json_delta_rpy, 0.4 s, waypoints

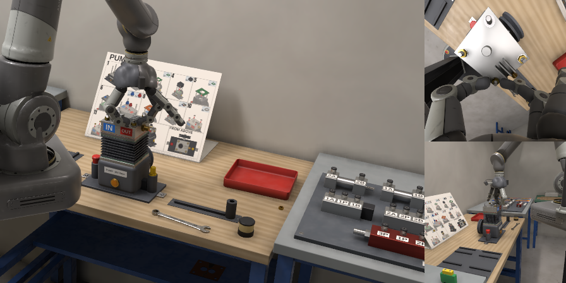R 391 212 992, 0 -1 -100, 99 -10 0, 17, tips 0 -22 158, 30 125 157, 0 19 160, -30 124 157. Base. Camera -183 -1186 1596, 47 79 -39, 88 -47 9

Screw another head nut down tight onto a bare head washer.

{"arm": {"position": {"x": -0.1, "y": 0.3, "z": -0.4}, "rotation": {"roll": -0.1, "pitch": -0.1, "yaw": 0.1}, "grip": 0.05, "thumb": {"thumb_x": 0.0, "thumb_y": 5.0, "thumb_z": 0.0}, "index": {"index_x": 0.0, "index_y": -0.5, "index_z": -0.3}, "middle": {"middle_x": 0.0, "middle_y": -4.8, "middle_z": 0.2}, "ring": {"ring_x": 0.0, "ring_y": 0.1, "ring_z": 0.5}}, "base": {"forward": -0.1, "left": 0.0, "turn_left": 0.0}}
